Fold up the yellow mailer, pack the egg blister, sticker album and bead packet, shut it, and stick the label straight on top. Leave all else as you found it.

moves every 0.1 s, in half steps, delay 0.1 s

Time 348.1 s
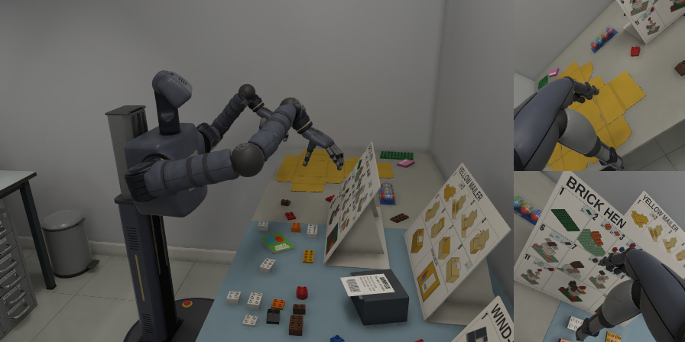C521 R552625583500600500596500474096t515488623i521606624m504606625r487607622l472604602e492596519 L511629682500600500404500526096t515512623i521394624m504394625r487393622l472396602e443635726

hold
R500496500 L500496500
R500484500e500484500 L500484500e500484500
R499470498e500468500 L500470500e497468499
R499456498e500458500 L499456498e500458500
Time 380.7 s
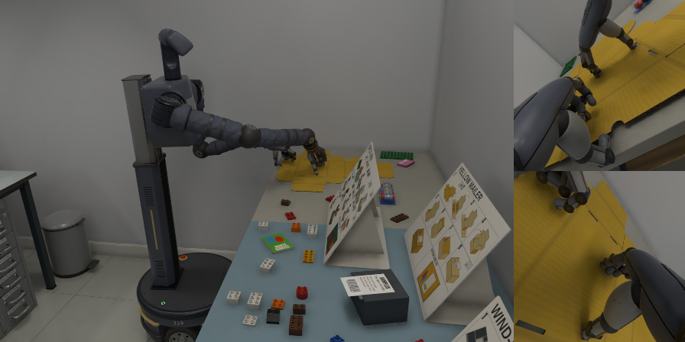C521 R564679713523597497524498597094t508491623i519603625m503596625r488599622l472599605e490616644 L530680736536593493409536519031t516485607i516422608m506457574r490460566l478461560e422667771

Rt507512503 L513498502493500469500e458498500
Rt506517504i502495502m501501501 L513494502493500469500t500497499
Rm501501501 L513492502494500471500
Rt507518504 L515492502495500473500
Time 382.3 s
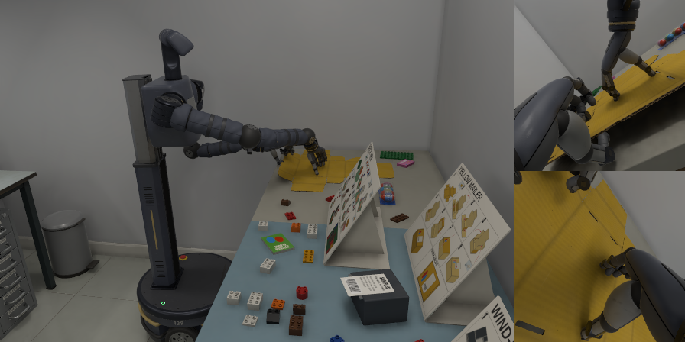C521 R564679713523597497524498597093t509490623i519602625m503595625r488599622l472599605e490616644 L533673735566574487428567515028t516483606i516422608m506457574r490460566l478461560e409666770

L545480496501500506500t499500500
Rt506523504i502493502 L545478496502500515500
Rt506522504m501499501 L546478495503500520500
Rt506521504i502494502 L549482496504500521500
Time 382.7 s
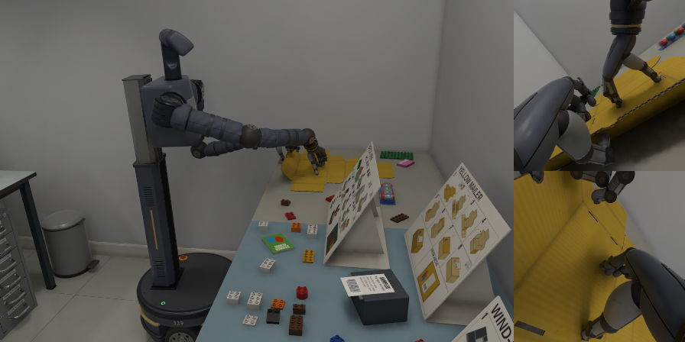C521 R564679713523597497524497597092t508490623i519601626m503595625r488599622l472599605e490616644 L539668734561578487424563516030t516484607i516422608m506457574r490460566l478461560e419667771

L546486495505500520500
Rt506523503i502493502 L517486501503500517500
Rt507525503i502491502m501498501 L480484510502500511500
Rt506526503 L453488531501504506500
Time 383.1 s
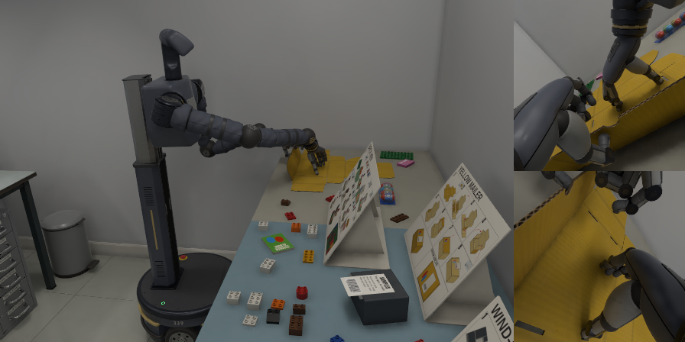C521 R564679713523597497524497597093t509491623i519601626m503595625r488599622l472599605e490616644 L542665733551585489417553518030t516484607i516422608m506457574r490460566l478461560e430666771

Rt506525503 L446496553500512504500
Rt506522503i502491502m501498500 L451508568500518504500
Rt506519503i502493502m501499500 L460516572500520504500t500501500
Rt506516503i502494502 L479514550499514503500
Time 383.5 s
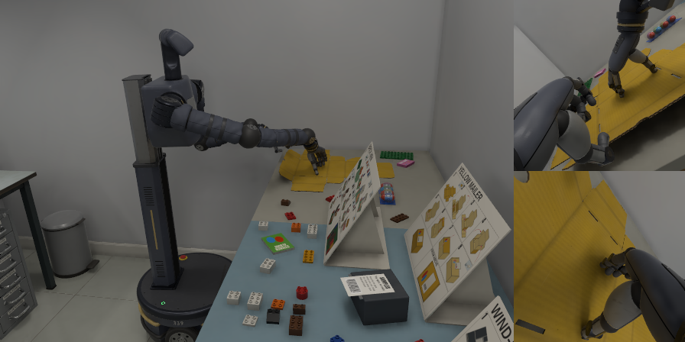C521 R564679713523597497524498597093t509491623i519603625m504596625r488599622l472599605e490616644 L529663744549586486418551526029t516483607i516422608m506457574r490460566l478461560e420662787

Rt506514503i502495502m500500501 L499510522
Rt506512503i502496502 L510508505
Rt506515503i502495501
Rt506518504i502494502m501500501
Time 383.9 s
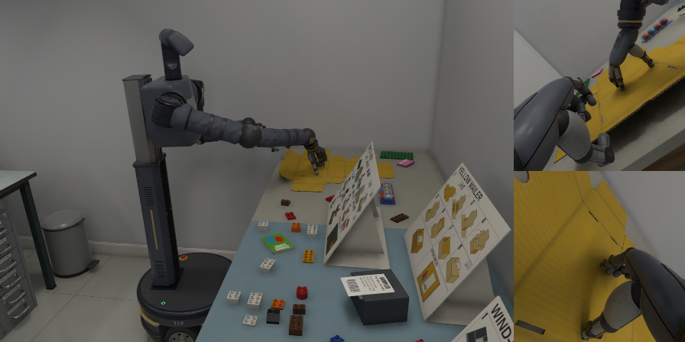C521 R564679713523597497524497597093t509491623i519602625m503595625r488599622l472599605e490616644 L527664749548586483419551529030t516484607i516422608m506457574r490460566l478461560e416656797

Rt506517503 Le496512482
Rt506514503i502495502 Le490526454
Rt506516503 Le489534436
Rt506522503i502493502m501499501 Le491534428
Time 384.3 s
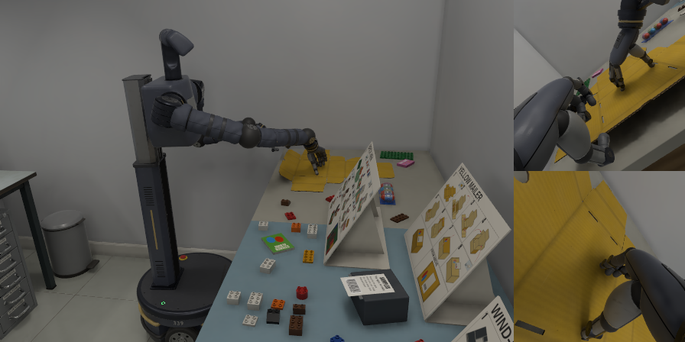C521 R564679713523597497524497597093t508490623i519601625m503595625r488599622l472599605e490616644 L527664749548586483419551529030t516484607i516422608m506457574r490460566l478461560e415658793

Le496532425
Rt506521504 Le498528421
Le502524419
Rt506520504i502494502 Le503516437
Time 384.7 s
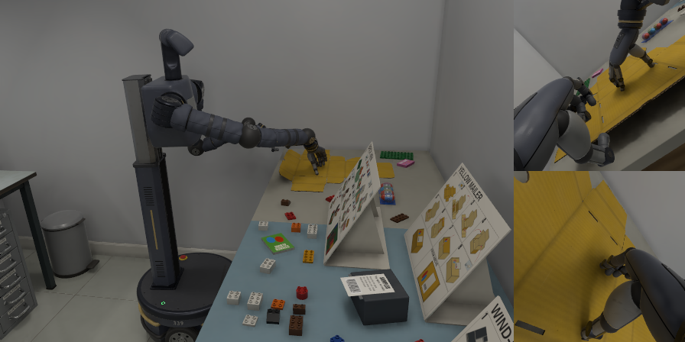C521 R564679713523597497524497597093t508491623i519601625m503595625r488599622l472599605e490616644 L527664749548586483419551529030t516484607i516422608m506457574r490460566l478461560e414665777

Ri502493502
Rt507524503i502491502m501498501
Rt507526503i502490502
Rt507527503
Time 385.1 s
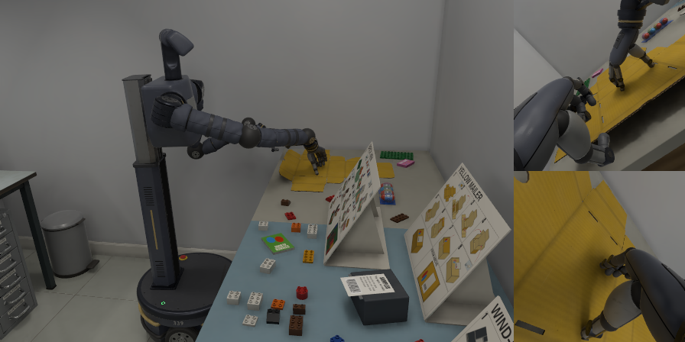C521 R564679713523597497524497597093t508491623i519602625m503595625r488599622l472599605e490616644 L527664749548586483419551529030t516484607i516422608m506457574r490460566l478461560e414667769

Rt506525503
Lt501501501i500499502m500500501
Ri502489503 Lt502505509i500493511m499499514r500500504l501501501
Lt502514515i502482516m498487534r499497529l501502516
Lt499522515i504478514m498458547r496469552l499488540
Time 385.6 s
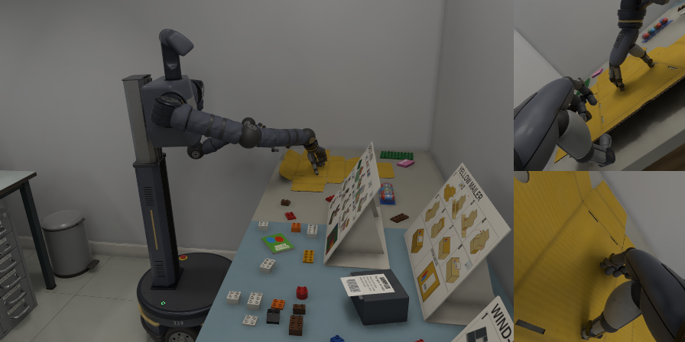C521 R564679713523597497524498597093t508491623i519603625m503595625r488599622l472599605e490616644 L527664749548586483419551529035t517487612i516417615m506457583r490460568l479462561e414667769

Lt497522507i505482505m499446535r496441549l494456546
Lt500515501i504492500m500453516r499443526l492435526
Lt499507499i502497499m500473502r501467506l493451505
Li501496499m500488500r501485498l499474493
